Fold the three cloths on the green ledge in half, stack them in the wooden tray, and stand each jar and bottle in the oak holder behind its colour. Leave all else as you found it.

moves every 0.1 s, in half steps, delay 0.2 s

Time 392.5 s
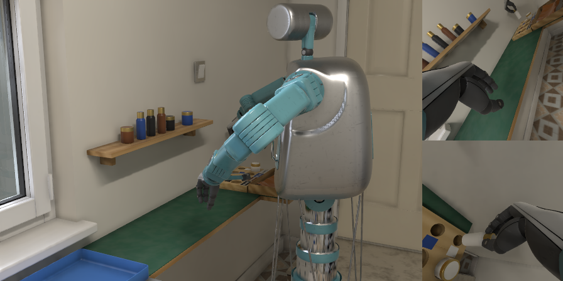C512 R532631840526593525427502569014t515529624i521556625m504560626e599545802 L494633638490597524536526410026t515473624i521433625m504432625e525556545

R501530504
R500520503
R500510500
R500502500
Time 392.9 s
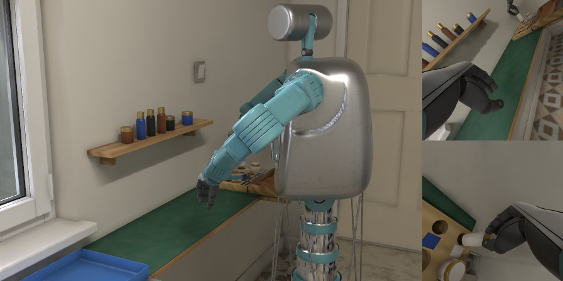C512 R533637841526593525428502569014t515529624i521556625m504560626e592543802 L494633637490597524536526410026t515473624i521433625m504432625e525556545

hold
hold
hold
R501500499500500503500e499496501
R503502497497500506500e506496500
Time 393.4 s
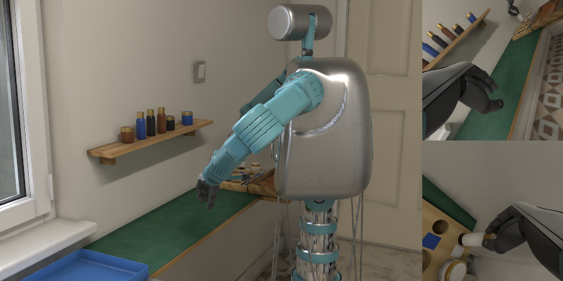C512 R533638841526593525427502569014t515529624i521556625m504560626e591543802 L494633637490597524536526410026t515473624i521433625m504432625e525556545

R501502496497500506500e506498500
R501502499499500504500e501500501
R500504500
R500506500
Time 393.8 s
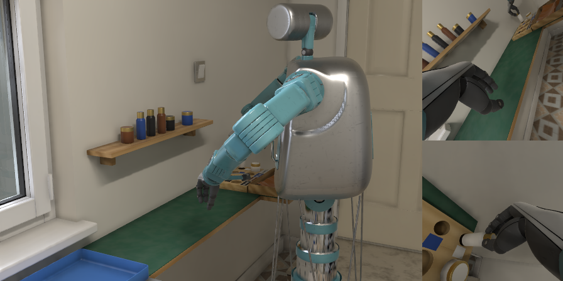C512 R533638841523594524427500569014t515529624i521556625m504560626e592542802 L494633638490597524535526410026t515473624i521433625m504432625e525556545

R500508500
R500508500
R500508500
R500510500
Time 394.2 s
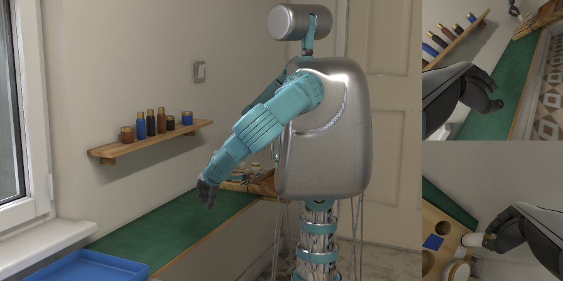C512 R533640841523594524427500569014t515529624i521556625m504560626e590542802 L494633637490597524536526410026t515473624i521433625m504432625e525556545

R500510500
R500510500
R500510500
R500512500
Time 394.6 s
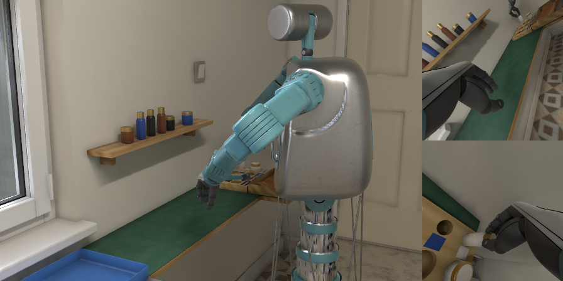C512 R533642841523594524427500569014t515529624i521556625m504560626e588542802 L494633637490597524536526410026t515473624i521433625m504432625e525556545

R500510500e477498500
R500508500e479494499
R500506500
R500506500
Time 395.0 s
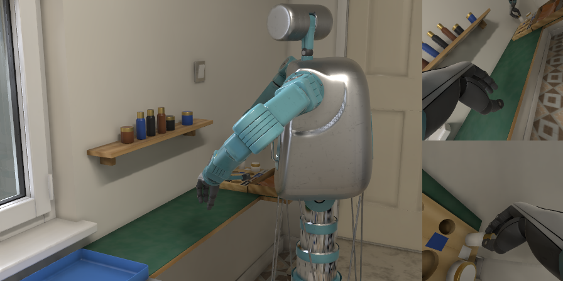C512 R533644841523594524427500569014t515529624i521555625m504560626e585542802 L494633637490597524536526410026t515473624i521433625m504432625e525556545

R500500500
hold
hold
hold
